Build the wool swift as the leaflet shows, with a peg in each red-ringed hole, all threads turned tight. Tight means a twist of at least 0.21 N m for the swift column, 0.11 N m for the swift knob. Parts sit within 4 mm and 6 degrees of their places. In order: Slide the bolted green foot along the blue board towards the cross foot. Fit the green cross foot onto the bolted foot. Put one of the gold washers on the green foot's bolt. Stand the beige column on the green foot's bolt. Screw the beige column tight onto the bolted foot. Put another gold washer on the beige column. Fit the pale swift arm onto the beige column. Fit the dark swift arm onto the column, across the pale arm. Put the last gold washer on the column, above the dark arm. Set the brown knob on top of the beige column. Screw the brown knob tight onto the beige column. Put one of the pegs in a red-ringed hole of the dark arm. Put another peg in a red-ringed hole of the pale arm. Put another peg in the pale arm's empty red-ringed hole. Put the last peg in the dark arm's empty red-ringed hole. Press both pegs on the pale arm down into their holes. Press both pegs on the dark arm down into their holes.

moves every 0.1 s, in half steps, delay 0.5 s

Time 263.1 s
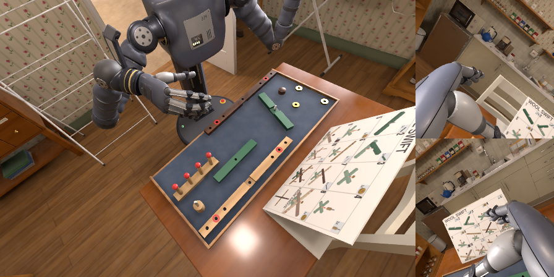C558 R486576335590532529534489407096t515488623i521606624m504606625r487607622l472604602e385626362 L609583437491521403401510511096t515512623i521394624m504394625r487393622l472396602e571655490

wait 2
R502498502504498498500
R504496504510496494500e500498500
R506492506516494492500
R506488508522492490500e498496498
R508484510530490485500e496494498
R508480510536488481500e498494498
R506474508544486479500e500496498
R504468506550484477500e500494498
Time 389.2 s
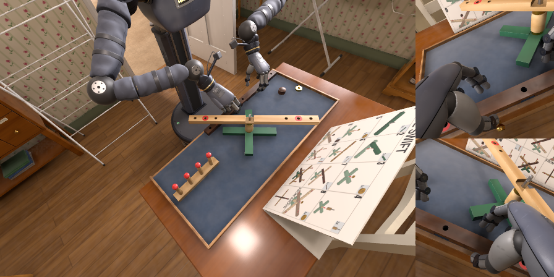C558 R507652383523595521569499427046t515517624i524577625m506577625r490540566l478540559e403595364 L533653408477595479431500573046t515484624i524423625m507423625r490460566l479461559e574603502

R500500500
Rt500504500i500496500m500496500 Lt500496500i500504500m500504500
R502502500t500512500i500488500m500488500 Lt500488500i500511500m500512500
R502502500502500502500t500512500i500488500m500488500 L498504502t500488500i500511500
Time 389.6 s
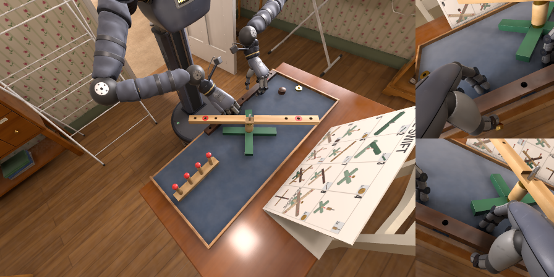C558 R507657383523595520569499427046t515517624i524577625m506577625r490540566l478540559e403597365 L533657408477595479431500572046t515484624i524423625m507423625r490460566l479461559e573605503

Rt500502500i500499500m500499500 Lt500499500i500501500m500501500
Rt501508498i499496499m499496499r500501499l501500499 Lt501495499i499502500m499502500r500500499l500500499
Rt502516495i499493497m499493497r500500497l501500497 Lt501487496i499506498m499505498r500500497l500500498
Rt502522493i499489497m499489496 Lt502478493i499511497m499510497l500500497
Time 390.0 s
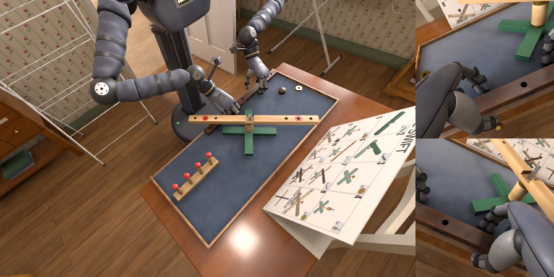C558 R507657383523595520569499427044t515517624i524576625m506576625r490540566l478540559e403597365 L533657408477595478431500572045t515483624i524424625m507423625r490460566l479461559e573605503

Rt502519494r500500497l501500497 Lt501481494r500500497
Rt501515496i499491498m500492498r500500497 Lt501483495i499510498r500500497l501499498
Rt501512497i499493499m500493499r500500497l500500498 Lr500500497l501499498
Rr500500497l500500498 Lr500500497l501499498
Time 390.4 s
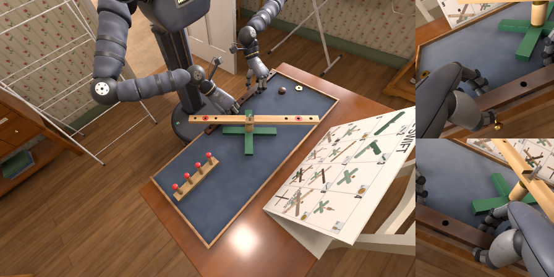C558 R507657383522595521569500427027t515526624i524568625m506568625r490540565l478540559e403597365 L533657408477595478431500573029t515475624i524431625m507431625r490460566l479461559e573605503

Rt501515496i499492498m500493498l500500498 Lr500500497l500500498
Rt501517495i499491498m500492497r500501497l500501498
Rt501519494i499490497m499491496l500501498 Lr500499498l500500498
R500498502t500513496i499494498m499494498 L500500504
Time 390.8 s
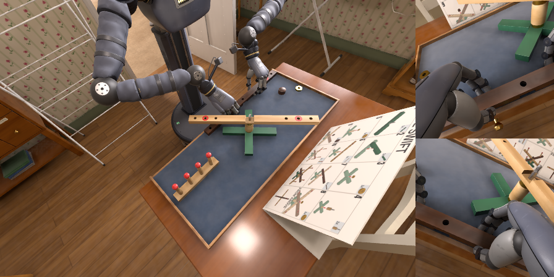C558 R507657383522595521569500427023t515528624i524566625m506567625r490540561l479540555e403597365 L533657408477595478431500573023t515471624i524433625m506433624r490460561l479460556e573605503

R494488514r499501499l500501499 L496488514
R488476528l500501499e496494496 L491478530r499499499l500499499e510488514
R481480546m500494498r499502499e496500502 L483480548500500498500t501489497i499507498m500506498
R477488560e496512510 L479488562r500499499l500499499
R479480558t501515496i499493498e496512508 L481482558t500488497r500498499
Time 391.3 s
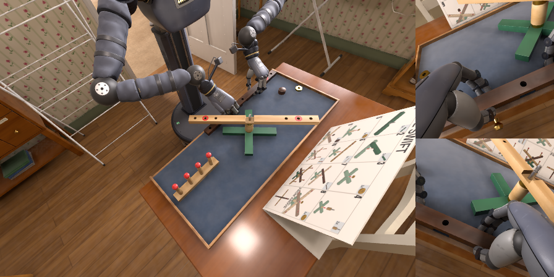C558 R507657383522595521569500427023t515528624i524566625m506566625r491541557l479541552e403597365 L533657408477595478431500573023t515471624i524433625m506433624r490460558l479460553e573605503

R491464544t503519495m500495498e504504500 L485468550t500489497i498511497m499512496
R498452526t504516496i499495499m500495498 L492452528t500490497i499509498m499510497
R500444508i499494499 L498444506t500487496i499509498
R498442496t505517495i499492498m500492497 L498442496t500484495i499509498m500509497
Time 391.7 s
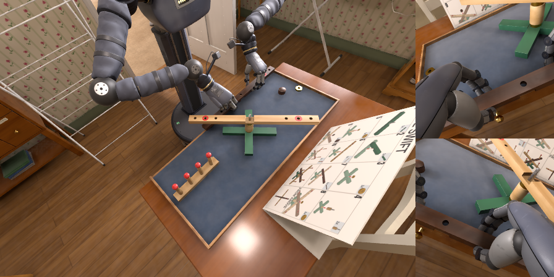C558 R504654389522595521569500427023t515528624i523566625m506566625r490542556l478542551e403597365 L530654414478595478431500572024t516471624i524433625m506433625r490459557l478459552e574603507

R500440494500496500500t505519495i499491498m500491497 L498440496500498500500t500482494i499509497m500509496
R506432484500492500500t505520494i499491497 L498432492500492500500t500481494i499511497m500511496e509484462
R511426470500486500500 L496426482500488500500e505486440
R515432448500482500500 L495430464500482500500e497492420
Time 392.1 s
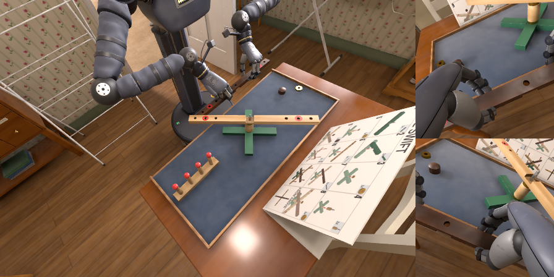C558 R501647399522595521569500427023t513528624i523566625m506566625r490543556l478542551e403598366 L527648424478595478431500572024t516471624i523433625m506433625r490457556l478458551e575602512

R517440430502478500500 L495438448500478500500e486496408
R521450418502476500500 L493448436500476500500e478496400
R524458412500476500500 L495460430500476500500
R524468410500476500500 L497470424500476500500
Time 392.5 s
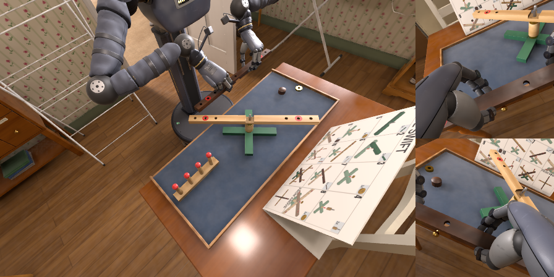C558 R502634397522595522571500429023t513528624i523566625m507566625r490543556l478542551e404592362 L527634423479595478429500570023t516471624i523433625m506433625r490457556l478458551e577598508

R526478406500476498500 L495480422500476500500
R526488404500474498500t506520494 L495490418500474500500
R526498406500474500500 L495498416500474500500e463478423
R528506407500474500500 L493506418500474500500e469458425
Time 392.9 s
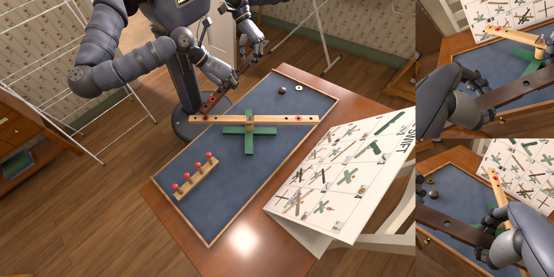C558 R505620383518595525581500442023t513528624i523566625m507566625r490543556l478542551e400579358 L526620413482595475419500558023t516471624i523433625m506433625r490457556l478458551e575597489

R528514409500474500500 L493514420500474498500e469452429
R527524418498474498500 L493524424498474498500e465456437
R525534430498476500500 L493532434498476500500e461474449
R519540454500480500500 L493536456498482500500e463498467
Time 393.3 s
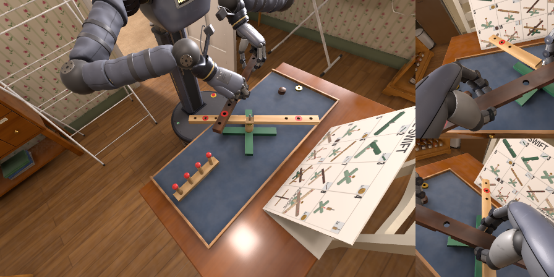C558 R511615362513595528591500458023t513528624i523566625m507566625r490543556l478542551e402575357 L526616396487595473409499542023t516471624i523433625m506433625r490457556l478458551e567596470

R514538476500486500500t507520494m499490496 L494536478500486500500
R506524494498492500500 L496520492t499482495
L498506500
hold
